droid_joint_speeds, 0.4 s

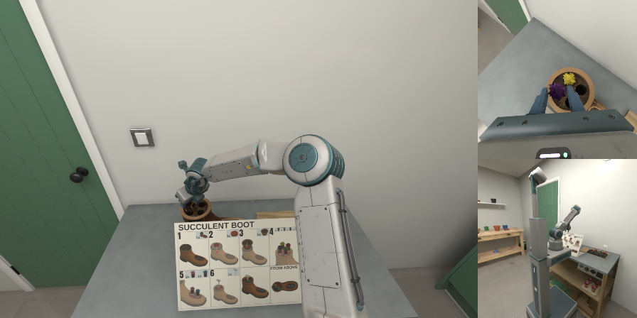R joints 9 48 54 96 124 -33 23, 619 314 233, 34 33 -88, 70 -71 0, 38. Torso joints 592. Base. Camera 13 146 824, 83 -4 -55, -5 -100 0

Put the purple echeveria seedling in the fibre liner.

[-0.08, 0.08, -0.15, 0.04, -0.14, 0.15, 0.12, 0.71, 0.000, 0.000, 0.000, 0.000]
